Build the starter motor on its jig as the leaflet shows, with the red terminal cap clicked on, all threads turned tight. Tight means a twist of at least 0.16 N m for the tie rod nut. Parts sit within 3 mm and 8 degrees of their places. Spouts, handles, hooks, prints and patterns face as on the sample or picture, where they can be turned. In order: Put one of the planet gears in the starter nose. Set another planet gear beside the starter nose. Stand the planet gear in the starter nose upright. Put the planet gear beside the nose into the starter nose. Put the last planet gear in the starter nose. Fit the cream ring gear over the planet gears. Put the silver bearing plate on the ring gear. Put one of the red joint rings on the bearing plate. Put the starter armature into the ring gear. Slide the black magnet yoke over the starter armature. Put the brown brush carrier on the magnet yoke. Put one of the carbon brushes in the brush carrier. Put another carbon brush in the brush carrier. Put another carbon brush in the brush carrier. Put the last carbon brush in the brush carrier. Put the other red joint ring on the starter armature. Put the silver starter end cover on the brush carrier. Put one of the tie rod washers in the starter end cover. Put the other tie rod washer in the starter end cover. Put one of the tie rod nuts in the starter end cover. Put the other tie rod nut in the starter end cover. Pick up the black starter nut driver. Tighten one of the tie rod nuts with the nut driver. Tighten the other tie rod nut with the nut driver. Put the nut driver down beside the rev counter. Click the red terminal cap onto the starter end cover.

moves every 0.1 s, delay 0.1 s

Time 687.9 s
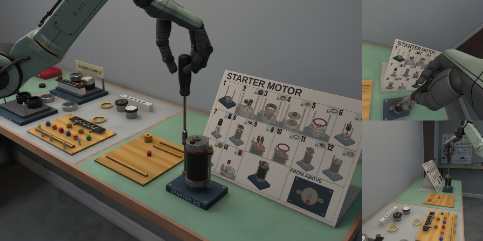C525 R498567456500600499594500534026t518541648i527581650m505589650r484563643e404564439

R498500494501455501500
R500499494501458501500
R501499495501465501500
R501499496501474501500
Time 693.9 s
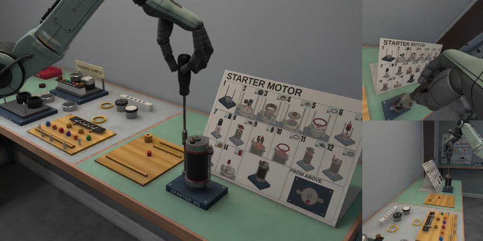C525 R498567457500600500600500509027t518540648i528582650m505590650r484563643e403565444

R497500494501455500500
R498499494501456501500
R499500494501456501500
R500500494501458500500
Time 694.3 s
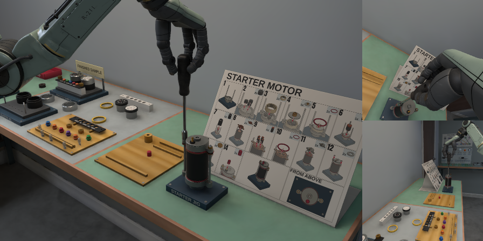C525 R497567454500600500565500576027t518540648i528582650m505590650r484563643e411559433

R500499495501465500500
R500499496500474501500
R500500498500486501500
hold
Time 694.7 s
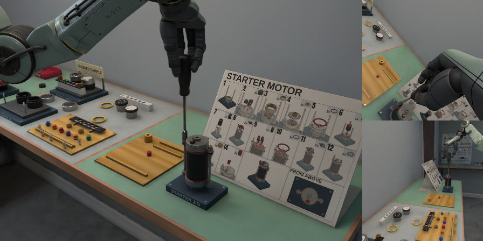C525 R497567453500600500531500595027t518540648i528582650m505590650r484563643e419552430

hold
hold
hold
Rt500506500i500497500m500496500
hold
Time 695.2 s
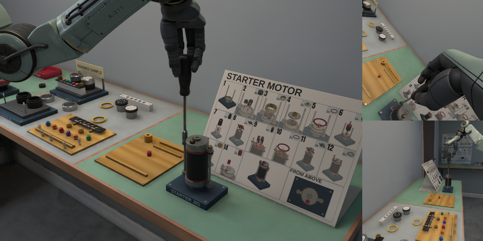C525 R497567453500600500531500595027t518541648i528582650m505590650r484563643e419552430

Rt500506500i500497500m500496500
Rt501508499i500496500m500496500
Rt501511498i500496500
Rt501512497i500496500m500495500
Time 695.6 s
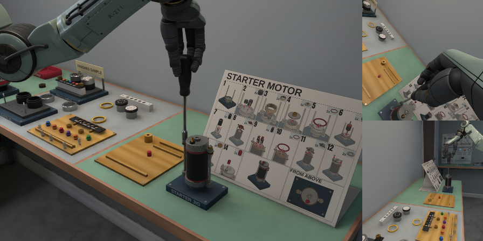C525 R497567453500600500531500595018t519546649i528577650m505589651r484563643e419552430

Rt500509498m500494499
Rt499504498m500493498
Rt497500499i499498499
hold
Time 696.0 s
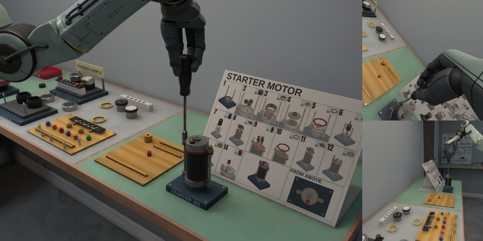C525 R497567453500600500531500595017t519546649i528575650m505589651r484563643e419552430

hold
hold
R499500501500510500500
R499500503500522500500
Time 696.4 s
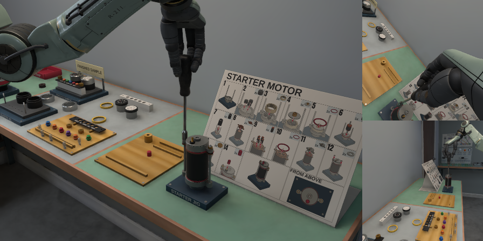C525 R497567453499600500533500595018t517544649i527573650m505588650r484563643e419552430

R499500505500533500500t500505498i501501500
R500500506500541500500t501508498m500494499
R501500506499543500500t501510497m500494498r500500501
R502500506499544500500t501513496
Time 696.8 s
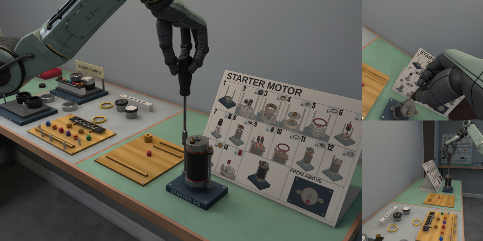C525 R497567455499600501576500565017t517545649i528574650m504588650r484563643e410560434

R503500505500544499500t501513496
R504500504499544499500t501513496
R505500504499545500500
R505500504499545500500
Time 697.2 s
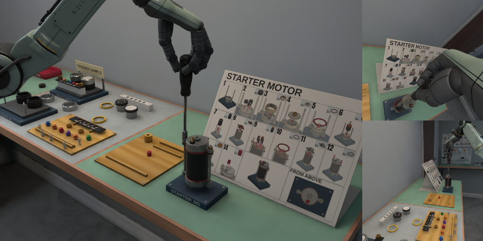C525 R499567457500600501600500503015t519548648i528575650m504590650r484564644e403565442

R505500503499544500500
R506500502499545500500
R506500501499544501500
R505499500499536501500
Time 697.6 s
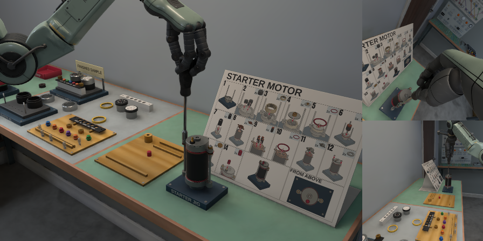C525 R501567457500600501574501433015t519548648i528575650m504590650r484563644e408560455

R504499500499526500500
R502500500499514500500
hold
hold
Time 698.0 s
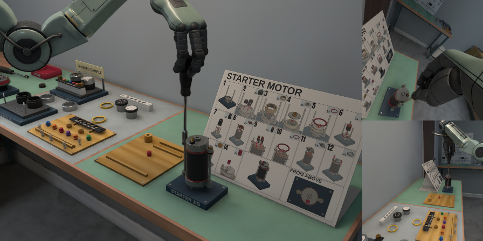C525 R502567457501600500556500417015t519548648i528575650m504590650r484563644e412556458

hold
hold
Rt499493501i500503500m502500500r500500499
Rt500495500m502500499
Ri500503500m502500499
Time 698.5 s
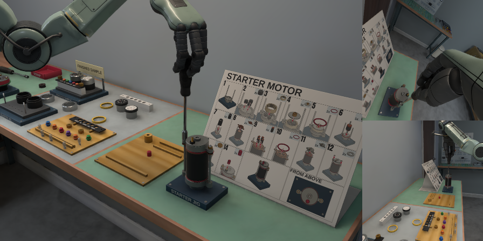C525 R502567457500600500556500417017t519547648i528575650m504590650r484563644e412556458

Rt501496499i500503500
Rt500495500i500503500
Rt499497500i500504500m499500500
hold
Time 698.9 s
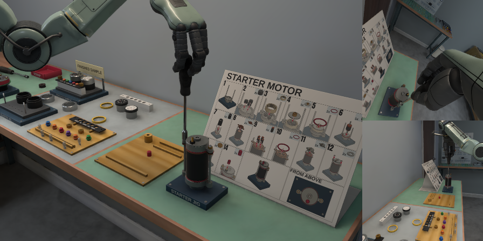C525 R502567457500600500556500417026t519540648i528580650m506590649r484563643e412556458

Rt499501500
hold
hold
R498499500500490500500
R497500500500478500500
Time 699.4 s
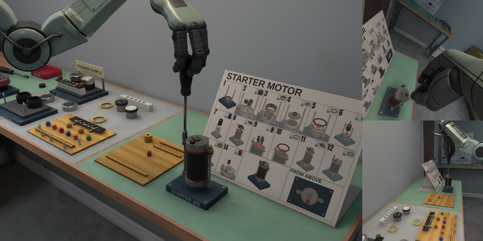C525 R502567457500600500558500418027t518540648i528582650m505590649r484563643e411557457

R495500500501466500500
R494500500501458500500
R494500499500455500500
R494500498500455500500
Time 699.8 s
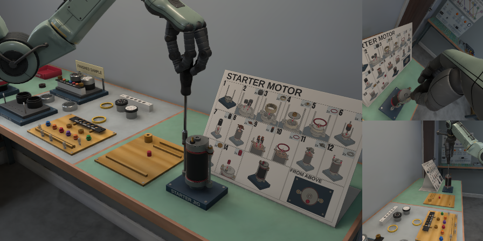C525 R500567458500600500588500452027t518541648i528582650m505590649r484563643e406562452

R495500497501456500500
R495500496501456500500
R496500495501455500500
R497500495501455500500
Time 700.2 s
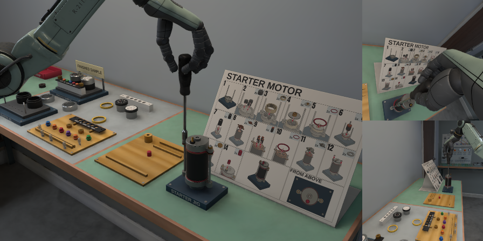C525 R498567457500600499598500518027t518541648i528582650m505590649r484563643e403565442

R498500494501456501500
R499500494501456501500
R500499494501457501500
R500499495501465500500
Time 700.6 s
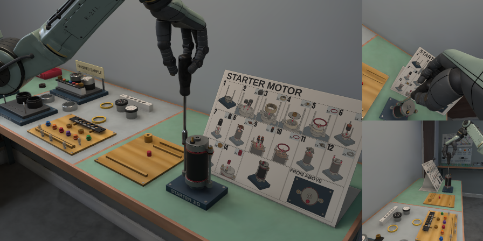C525 R497567454500600499559500581027t518541648i528582650m505590649r484563643e414557432

R500499496501475500500
R499499498500487501500
R500499500500496501500
R500500501
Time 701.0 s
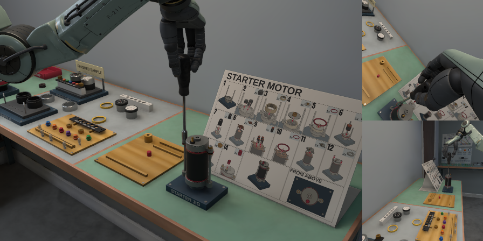C525 R497567452500600500531500595027t518541648i528582650m505590649r484563643e419552430

hold
Rt500502500i499497500m500497500
Rt500505500i500497500m500496500
Rt500505500i500497500m500496500
Rt500506500i500497500m500496500
